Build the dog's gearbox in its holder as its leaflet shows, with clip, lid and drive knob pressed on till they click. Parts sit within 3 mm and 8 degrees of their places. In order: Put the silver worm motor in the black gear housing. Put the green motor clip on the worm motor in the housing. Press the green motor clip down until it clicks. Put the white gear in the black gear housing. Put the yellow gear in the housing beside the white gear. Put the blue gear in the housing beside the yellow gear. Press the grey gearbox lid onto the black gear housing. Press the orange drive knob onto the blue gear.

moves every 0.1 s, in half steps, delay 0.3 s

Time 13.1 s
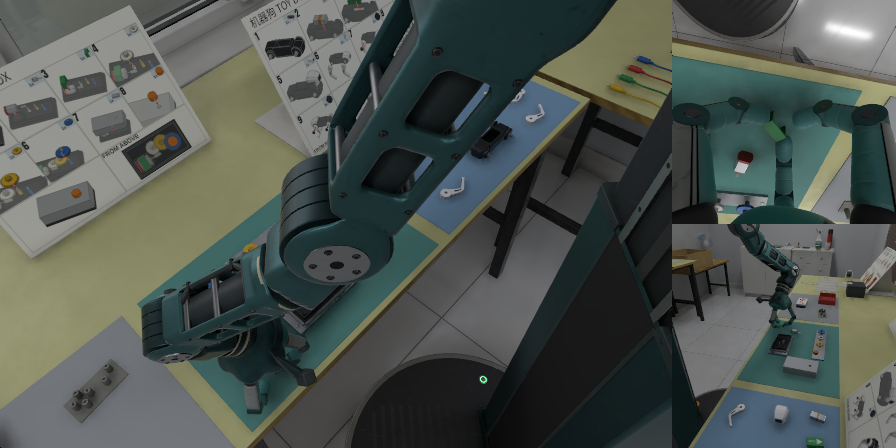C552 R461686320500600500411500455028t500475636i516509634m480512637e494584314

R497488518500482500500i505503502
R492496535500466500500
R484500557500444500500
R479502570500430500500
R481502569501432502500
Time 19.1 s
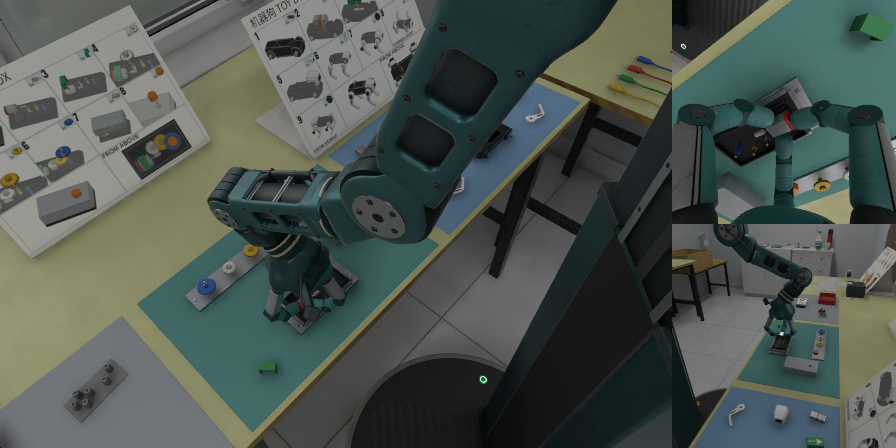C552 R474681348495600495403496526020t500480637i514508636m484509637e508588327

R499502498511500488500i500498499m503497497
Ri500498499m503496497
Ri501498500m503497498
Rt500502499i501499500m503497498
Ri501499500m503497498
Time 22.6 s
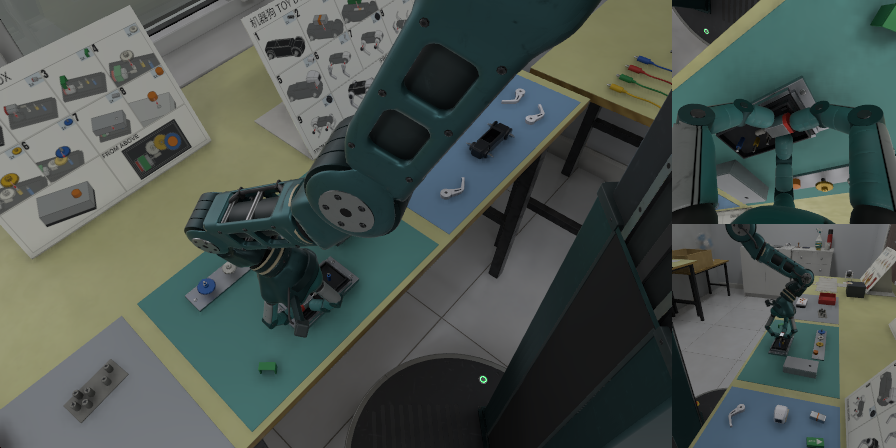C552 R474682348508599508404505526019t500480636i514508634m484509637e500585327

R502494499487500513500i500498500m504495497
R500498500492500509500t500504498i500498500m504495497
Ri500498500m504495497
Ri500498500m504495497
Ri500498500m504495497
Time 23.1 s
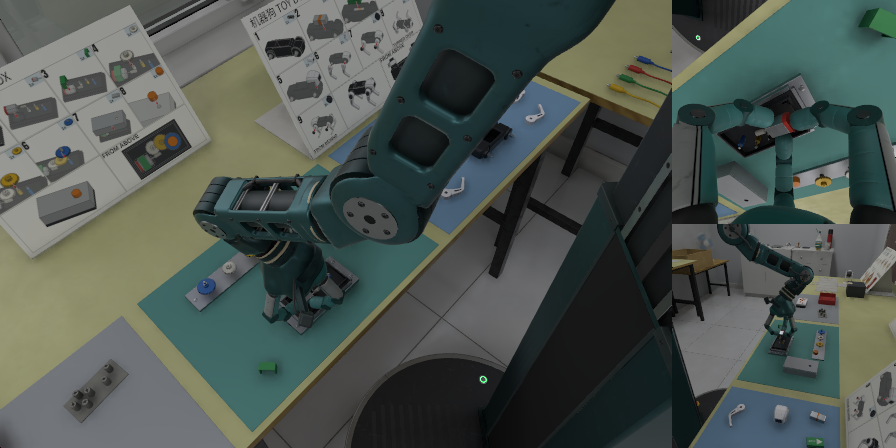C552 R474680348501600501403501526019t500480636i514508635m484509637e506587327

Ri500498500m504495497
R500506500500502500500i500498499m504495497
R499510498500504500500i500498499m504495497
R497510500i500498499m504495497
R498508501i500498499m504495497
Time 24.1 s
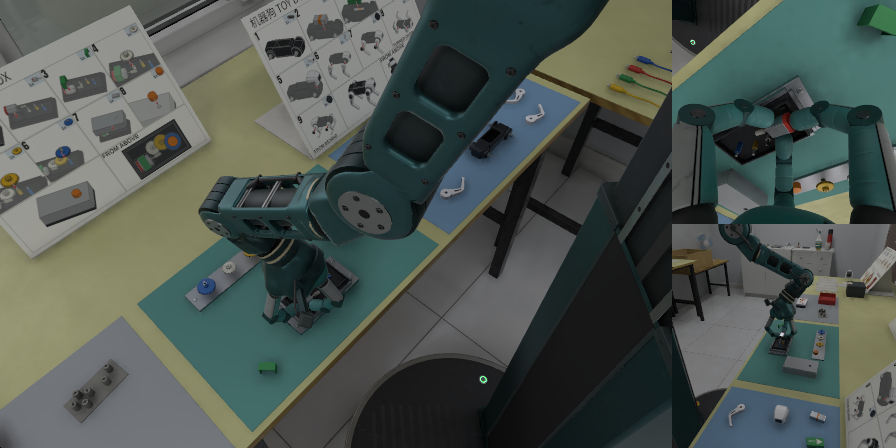C552 R474682348500600500404500527019t500480636i514508635m484509637e504587328

R501504502505500496500i501498501m504495497
Ri501498502m504495497
Ri501498501m504495496
Ri501498501m504495496
R503496500i501498501m504495496
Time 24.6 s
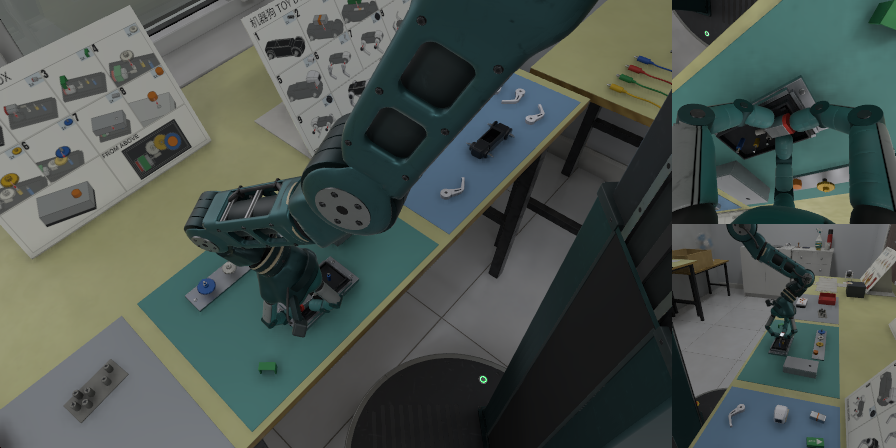C552 R474682348508599508404506527019t500480636i513508634m484509637e499585328

R504488502i501498502m504495497
R509482505502500499500i501498501m504495497
R520482509500500497500i501498500m504495497
R548488518502502493500i500498500m504495497
R572496529504502492500i500498500m504495497
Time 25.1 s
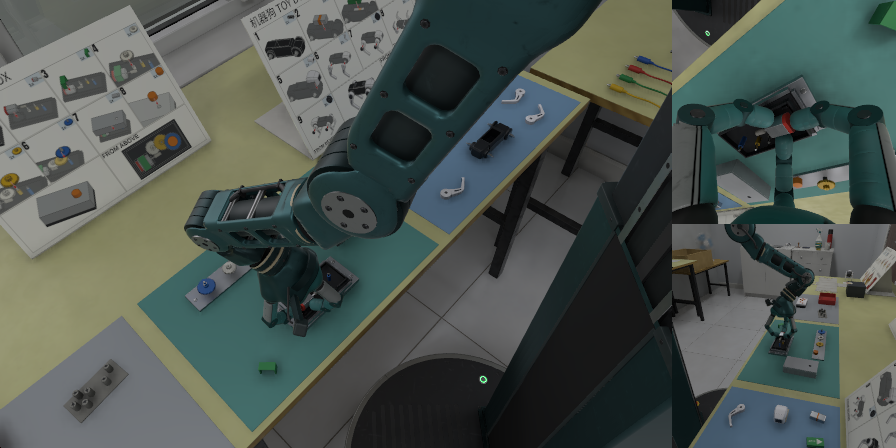C552 R474681348508599508404506527019t500480636i514508635m484509637e501586327

R593508536505500491500i500498500m504495497
R600518538504500489500i501498500m504495497
R591526534504500489500i501498500m504495497
R572530529505500491500i501498500m504495497
R545526518i501498499m504495497
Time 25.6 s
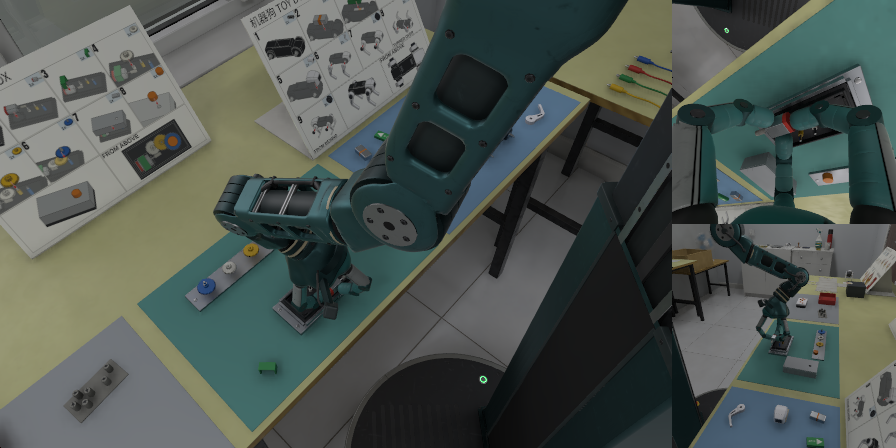C552 R488679355514599510405510528019t500480636i514508636m484509637e512589325

R520518509502500496500i501498499m504495497
Ri500498500m504496497
R501502502i501498500m504496497
Ri501498500m504496497
Ri501498500m504496497
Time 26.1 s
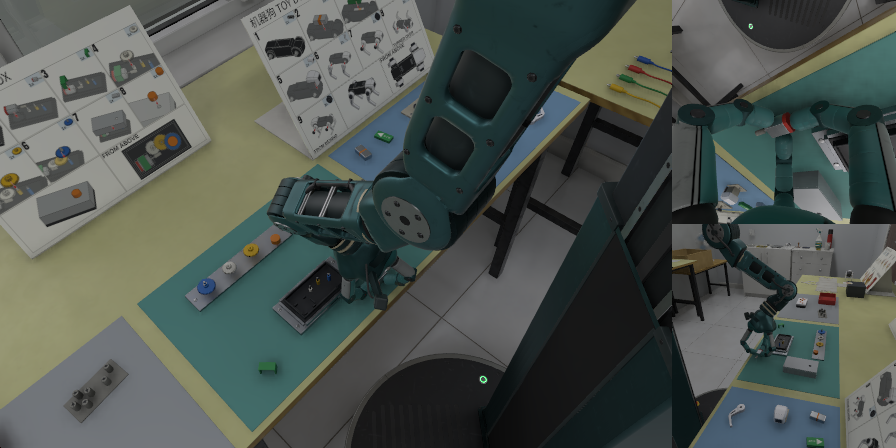C552 R505685361519597513405515529019t500480636i514508635m484509637e515589327

Ri500498500m503497498
Rt500501499i500499500m501499499
Rt500499500i501500500m499500500
Rt500498500m499501500
Rt500497500i502501500m498501500
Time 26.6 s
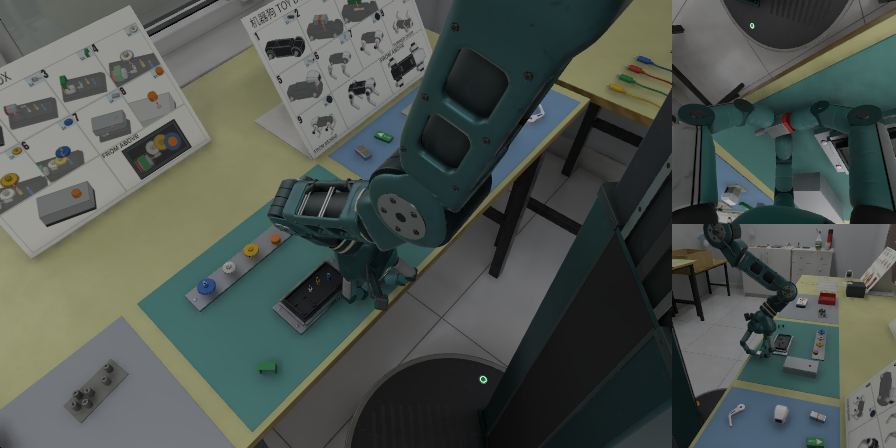C552 R505686361520597513406516529019t500480636i514508635m484509637e515589327

R500492500t500496500i506503500m495503500
R500484500i507504501m495503500
R500480500500498500500t500498500
R500482500500490500500
R500488497498472497500
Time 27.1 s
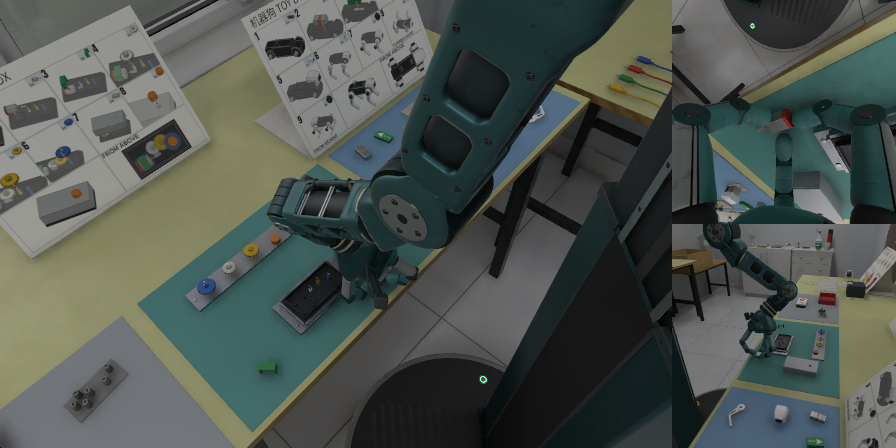C552 R505685361520597513406516529027t500476636i517510635m481511637e515589327

R500496497496450495500
R502500499495430494500
R502500499493418495500
R502500499492412493500
R503500498491412495500
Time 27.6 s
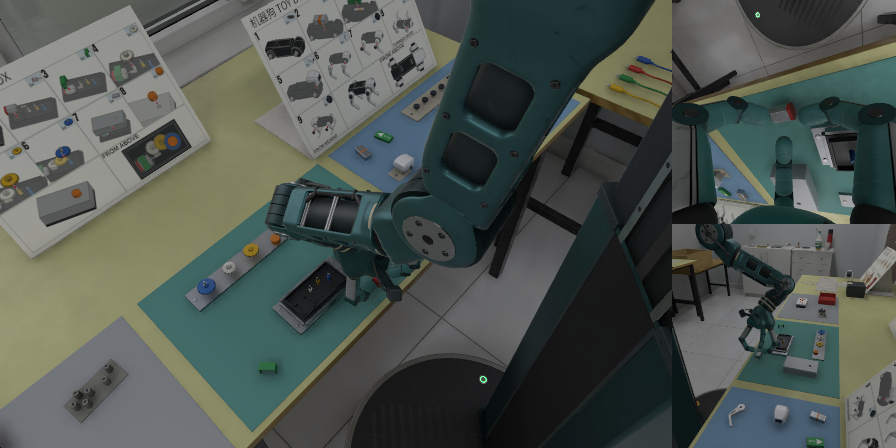C552 R505682361519597516402518503033t500475636i521512636m478513637e520590322

R503500498489412496500
R502500499488412497500
R502502499486412498500
R502502499483414498500
R502502499483416498500
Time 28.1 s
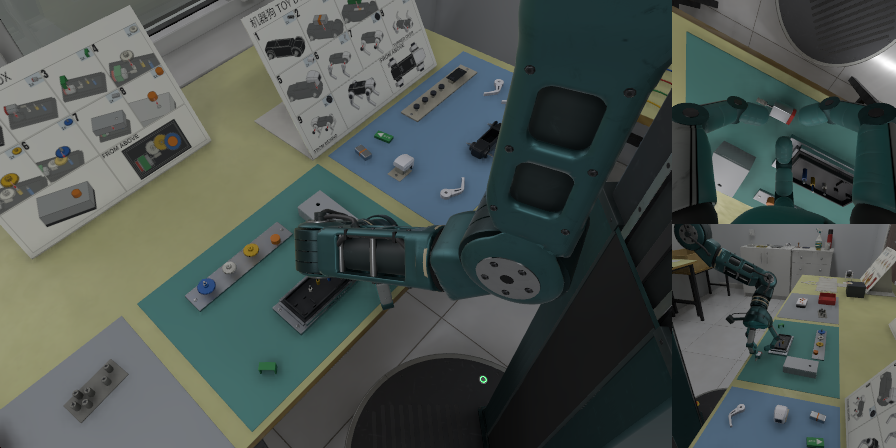C552 R505682361510598519426520436033t500475636i521512636m478513637e533591313

R502502499483420501500
R502502499484432502500
R501500502488446502500
R501500504491458502500
R502500503496474501500
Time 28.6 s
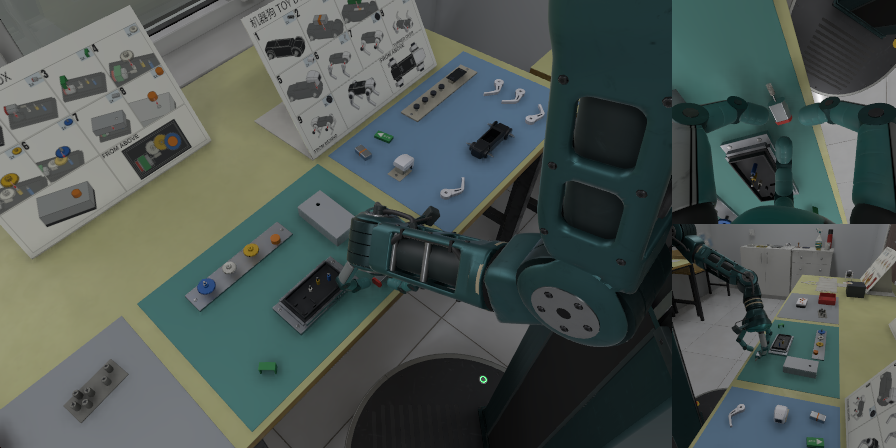C552 R505683360502600506500506400033t500475636i521512636m478513637e544589302

R501500502498488501500
hold
R500500500
hold
hold
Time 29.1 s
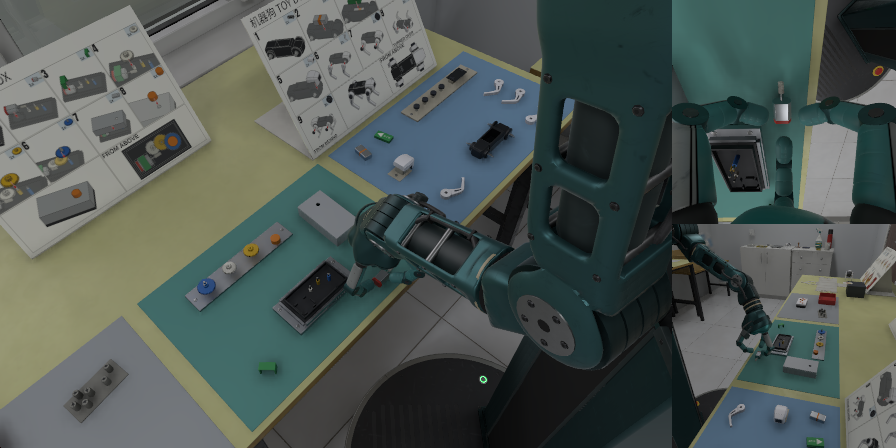C552 R505683360500600500526500403033t500475636i521512636m478513637e541589297

R500502503500498500500
R501506504500494500500
R501510504
R500514500499496498500
R500516500
R500514500500500500500
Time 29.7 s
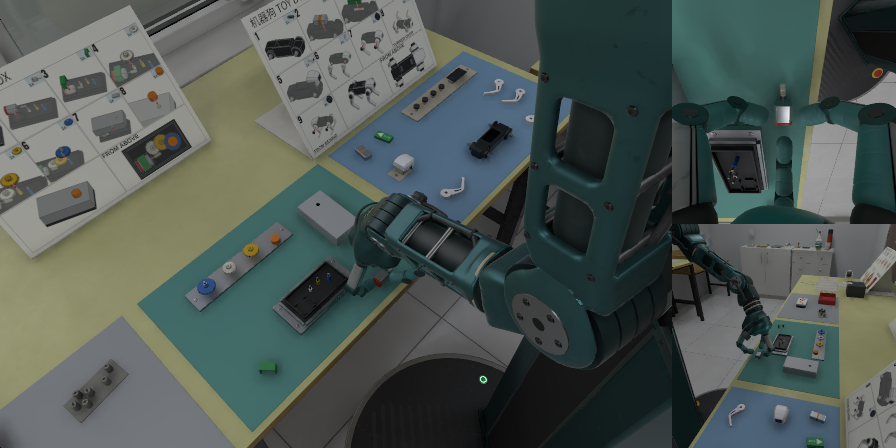C552 R505683361500600500528500404033t500475636i521512636m478513637e540589298

hold
R500502500
hold
hold
Rt500506500i496498500m505497499
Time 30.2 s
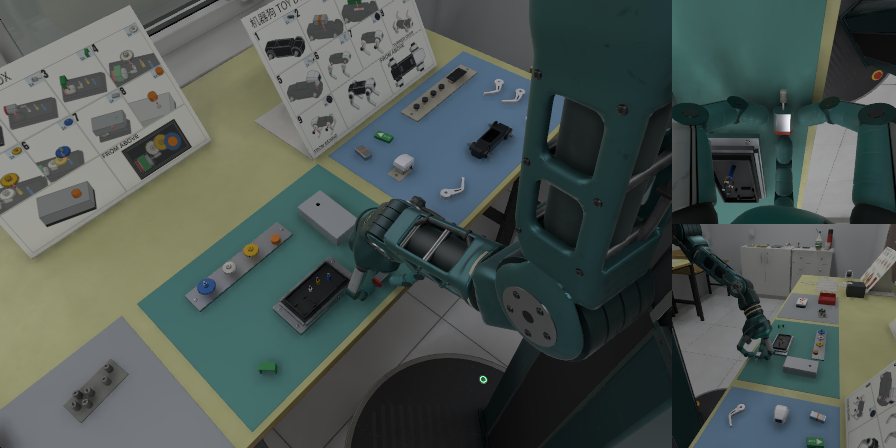C552 R505686361500600500529500404033t500475636i521512636m478513637e539589299

hold
Ri496498500m505497500
Rt500503500i496498500m504498500
Rt500499499i498499499m501499499
Rt500502498i496497497m504498497
hold
Rt500503499
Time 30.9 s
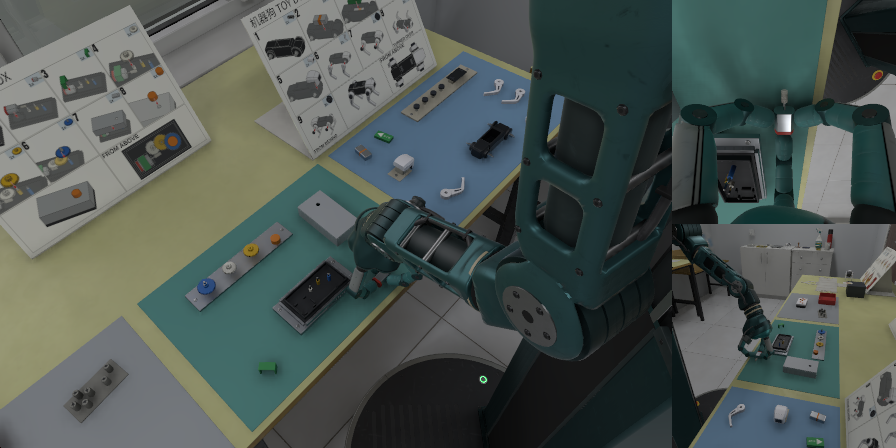C552 R505686361500600500529500404022t500480636i517510636m483510636e539589300

Ri496498498m501499500
hold
Ri497498499m500500501
R500494500t500502499i498498499
R499484498
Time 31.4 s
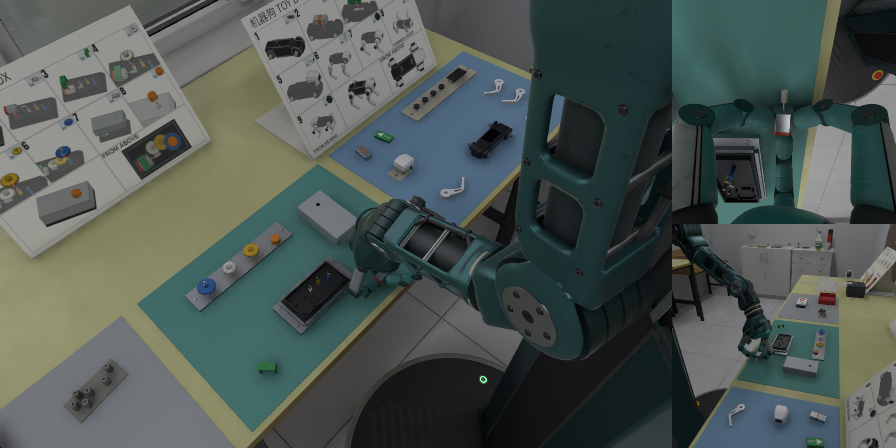C552 R505686361500600500529500404020t500480636i517510636m486508634e539589299

R484472492498500501500
R458462482497500502500
R425466470494500505500
R394480457492502509500
R383492453490502510500t500503499i496497498m502498499
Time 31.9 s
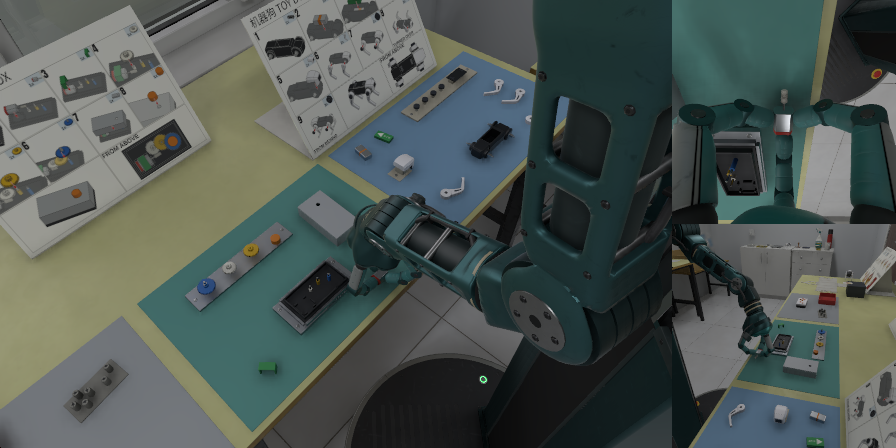C552 R505684361500600500529500404020t500480636i517510636m486508635e541589298

R391502456489502509500i496497498m502498499
R421506468492500506500t500504498i496497497m502498498
R458506482495500504500i496496497
R485504491i496497498m500499500
Rt500503498i497497498m499499501
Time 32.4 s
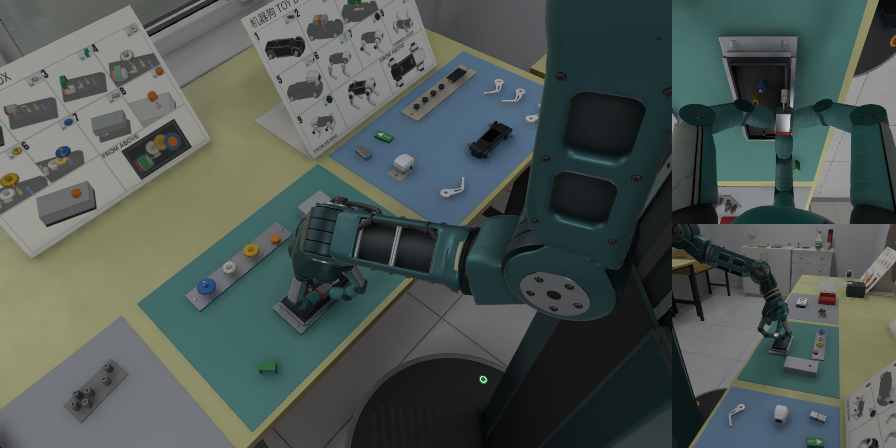C552 R479678350493600493528495404019t500480637i516510637m486508635e540590309

Ri497497498m499499501
Ri497497498m500499500
Ri497497498m500499500
R500504500503498498500i497497498m500499500
R500508500509494493500i497497498m500499500
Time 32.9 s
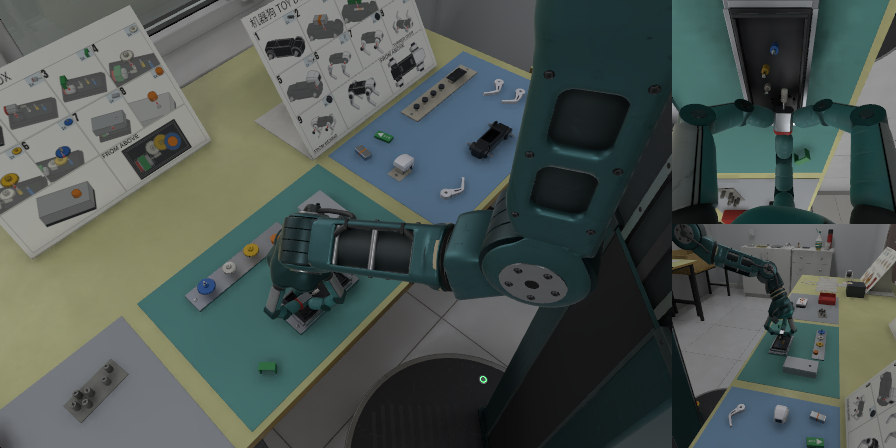C552 R474679347492599491528494404019t500480637i517510637m486508635e537591312

R500510500511492491500i497497498m500499500
R500510500i497497498m500499500
R503508500502500496500i497497498m500499500
R502504503i497497498m500499500
R502504503508500494500i497497498m500499500
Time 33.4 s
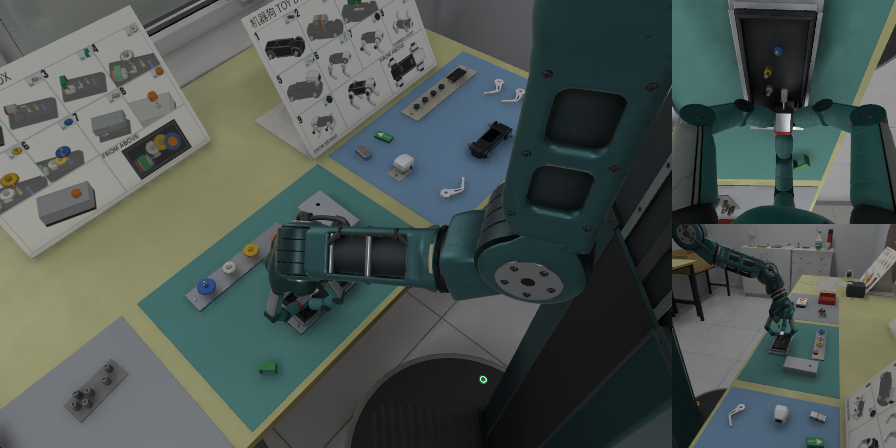C552 R474681347496600496531498405019t500480637i517510637m486508635e536591313

R500504500514500486500i497497498m500499500
R499504498514500486500i497496498m500499500
Ri497496497m500498499
R500502500502500499500t500504498i497496497m501498499
Ri496496497m501498499
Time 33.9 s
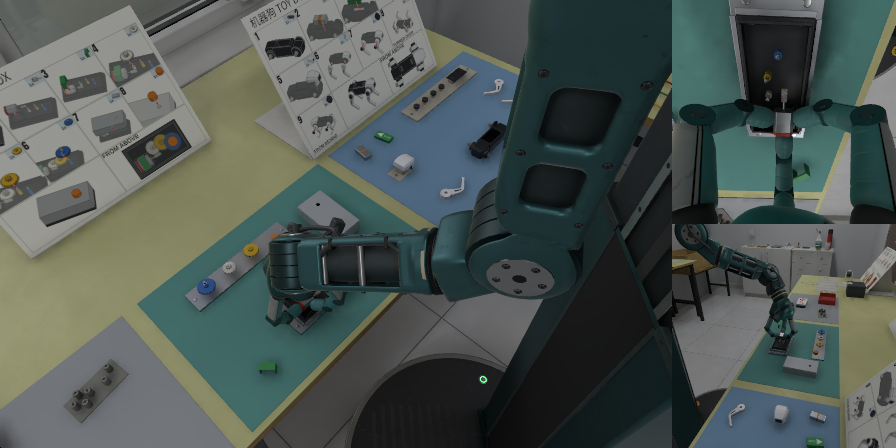C552 R474682348502600502531501405019t500480637i516510637m486508635e533591314

Ri496496497m501498499
Rt500502499i498498499m500499500
Rt500499500i499500500
Ri501500500m499501500
Rt500498500i502501500m498501500
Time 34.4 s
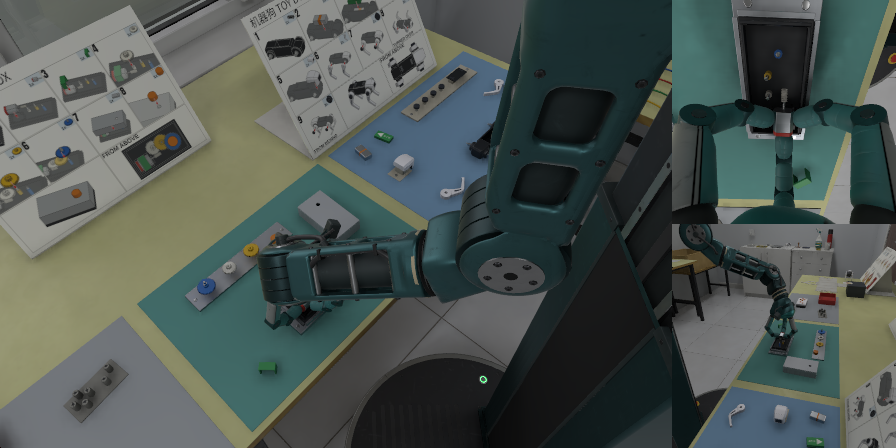C552 R474682348505600506531504405019t500480637i517510636m486508635e532591314

R500498500t500497500i503502500m497502500
R500490500t500497500i504502501m497502501
R500484500t500492500i508504500m491505501
R499484498m491505501
R493488485500488500500m493504501
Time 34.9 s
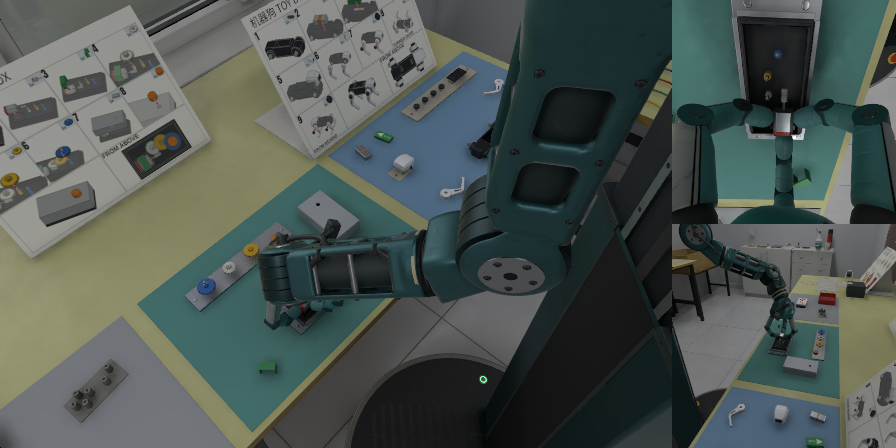C552 R474682348505600505531504405023t500478637i518510636m485509635e532591314

R483494462497472500500i502501500
R469500435494452499500
R456504410491432502500
R451508401491426505500
R455512408492432506500
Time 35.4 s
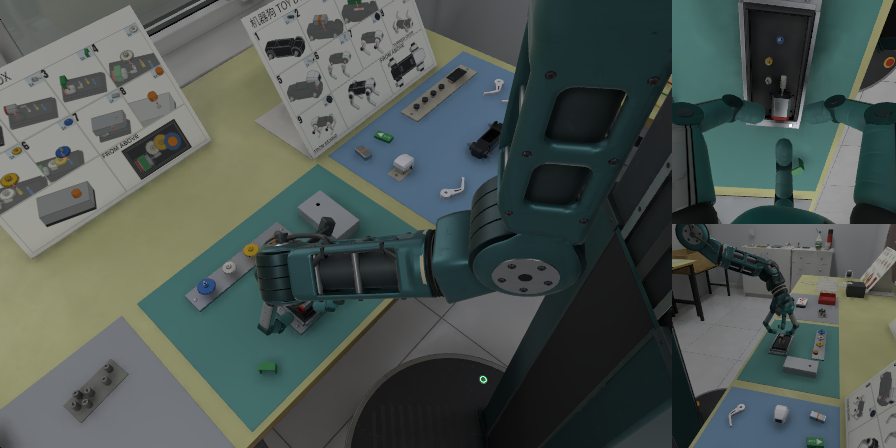C552 R473679346505600506537503407040t500471637i525514636m476514636e534591314

R466512432494450505500
R481510464494474502500
R492506486496490501500
hold
hold
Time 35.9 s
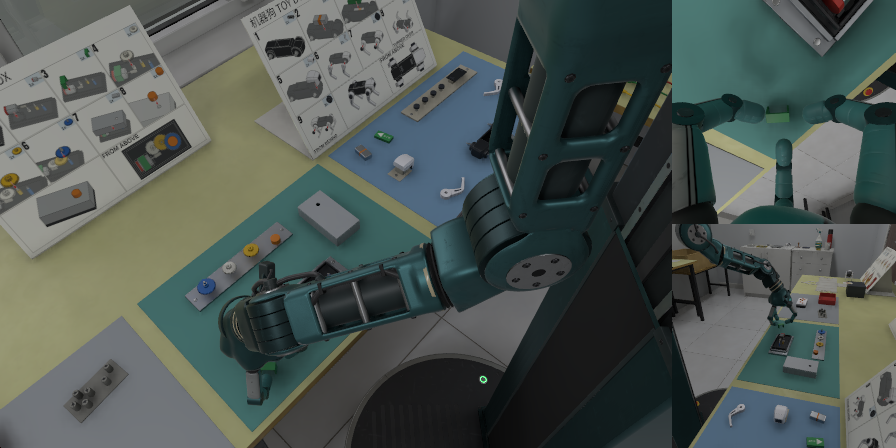C552 R462681322501600502583500444041t500470637i525515636m475514636e534591315

hold
R500502500
R500506500500502500500
R498512501
R498516501
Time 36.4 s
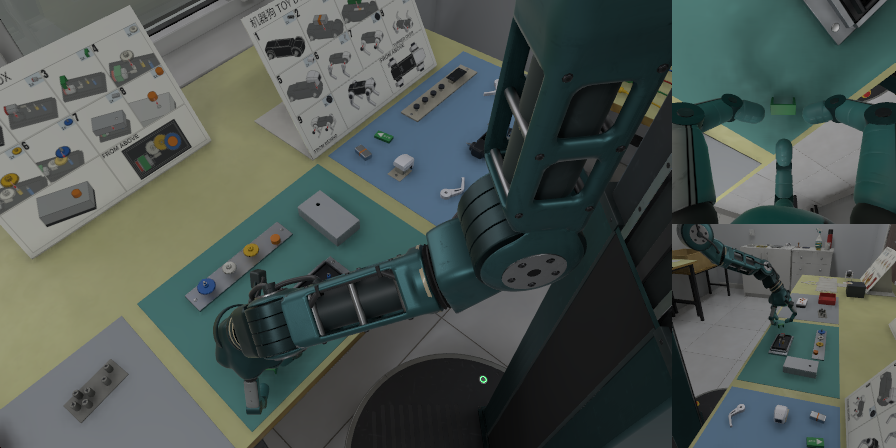C552 R461682320500600500585500448041t500470637i525515636m475514636e533591315

R500516500
R500514500
hold
R500502500
hold
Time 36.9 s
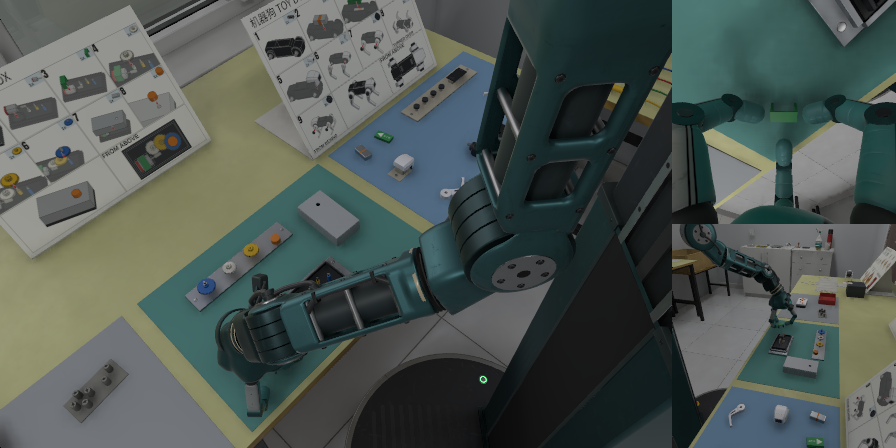C552 R461685320500600500585500447041t500470637i525515636m475514636e531591315

hold
Rt500507500i496498500m504498500
hold
Ri496498500m504498500
Rt500503499i496498500m504498500
Rt500503500i496498500m504498500
Rt500498500i499500500m501499500
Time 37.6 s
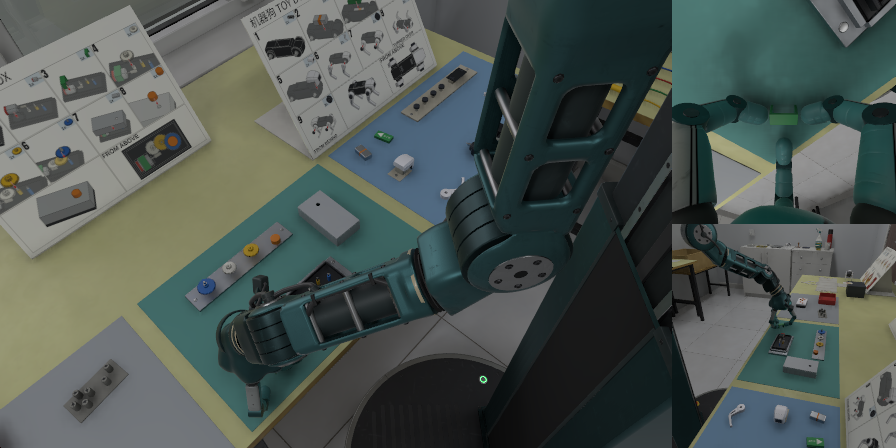C552 R461686320500600500585500447037t500474637i524514636m477513636e530591315

Rt500500499i498499498m501499499
Rt500501498i496498497m502499498
hold
Rt500504499i496498499m503498499
hold
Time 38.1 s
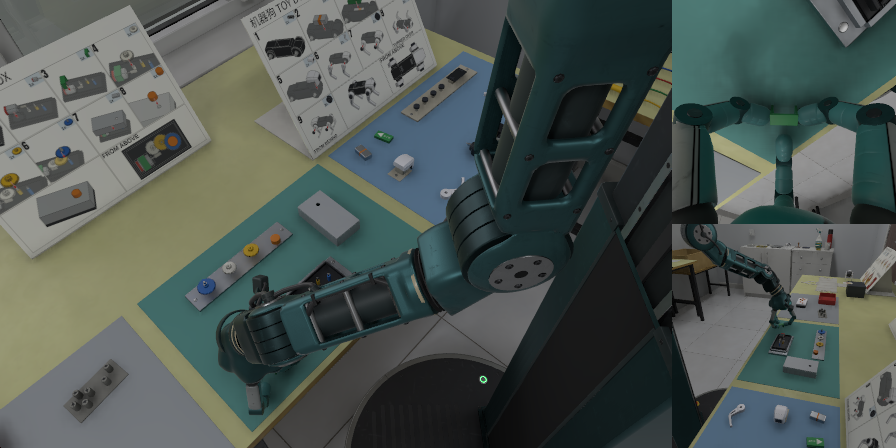C552 R461686320500600500585500447029t500476637i520512636m481511636e530591315

hold
Rt500503498i495497497
R501494502
R501484502500502500500
R506470513498512501500
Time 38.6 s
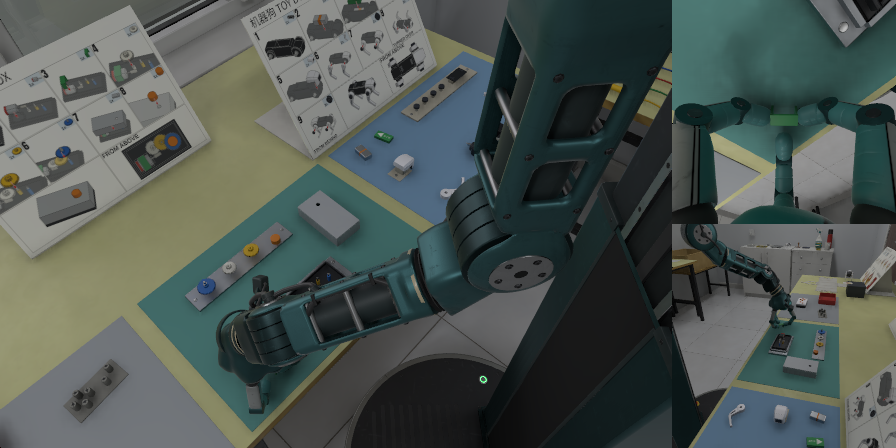C552 R461686320500600500585500447025t500477637i520512637m485509634e530591315

R517458535495528504500
R530458563492548506500
R543474589488570507500
R545490598485576507500
R540498588485570504500
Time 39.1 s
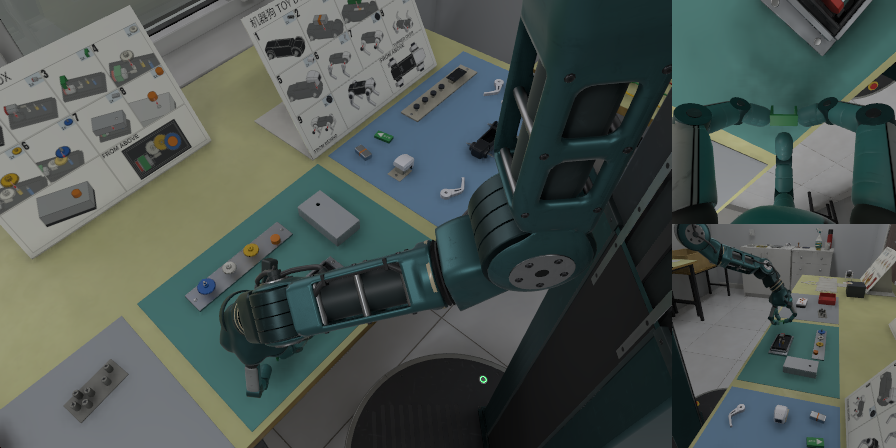C552 R463679325498600497577500436025t500477636i520512636m485509634e535591315

R528502564490550503500
R515504534496528501500
R506506513499512498500
hold
R501500502
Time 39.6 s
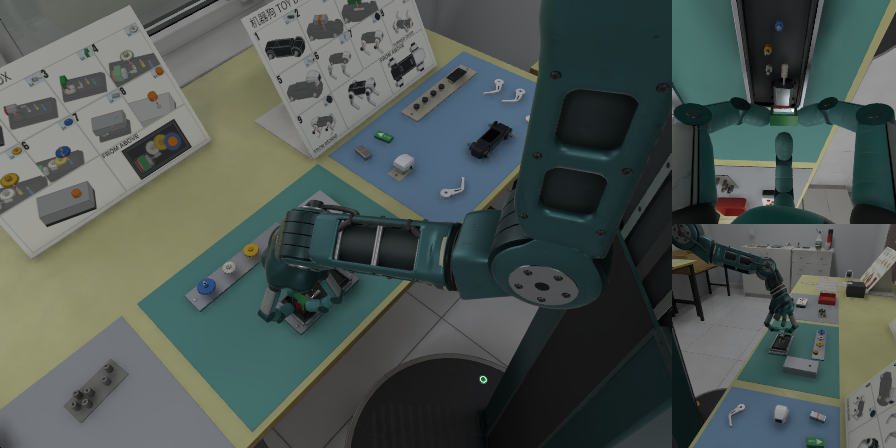C552 R472677345489599489533493406025t500477636i520512636m485509634e539591311

hold
hold
R500510500501496502500
R503520500501494502500
R503520500
R501512502i496496498
